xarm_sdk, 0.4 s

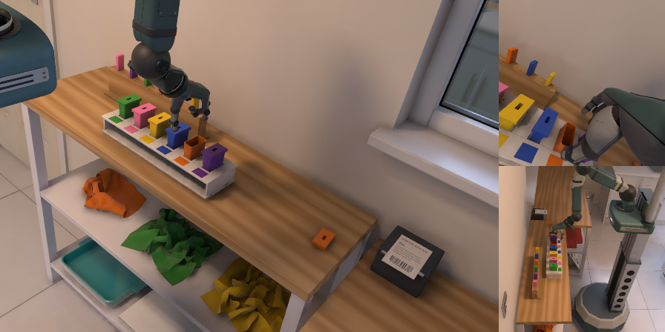R 512 -5 155, 11 8 -99, 98 -17 10, 47, tips 15 4 124, 15 90 125, 7 44 74. Camera -194 -680 737, 67 46 -58, 64 -75 15
arm.set_servo_cartesian([511.6, -5.5, 154.9, 174.4, -5.5, 80.8])
arm.set_gripper_position(419)
arm.move_thumb(14.8, 4.4, 124.4)
arm.move_index(14.6, 89.7, 125.2)
arm.move_middle(6.5, 43.7, 74.4)

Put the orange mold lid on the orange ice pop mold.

arm.set_servo_cartesian([527.2, -106.1, 137.2, 172.8, 5.1, 81.2])
arm.set_gripper_position(426)
arm.move_thumb(14.8, 4.1, 124.3)
arm.move_index(14.7, 89.7, 125.1)
arm.move_middle(6.6, 43.8, 74.1)
